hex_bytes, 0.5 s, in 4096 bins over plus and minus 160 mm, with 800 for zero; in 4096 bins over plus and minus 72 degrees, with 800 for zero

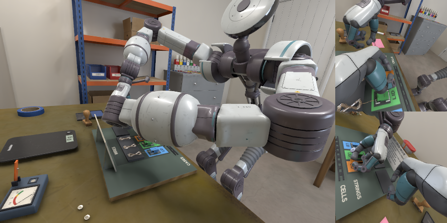R -200 291 726, 0 100 0, -31 0 -95, 3, tips 24 41 134, 27 76 135, 9 54 93. L -52 318 660, 60 72 34, 53 -3 -85, 1, tips 24 -42 134, 27 -73 135, 9 -55 84. Base. Camera 357, 3 31 95, 100 -9 0

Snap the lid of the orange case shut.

800800800800800800FA58008008008008008008008008008077FC7FF7FE8177FDF567F484880C8027BF80B80081380D800800800
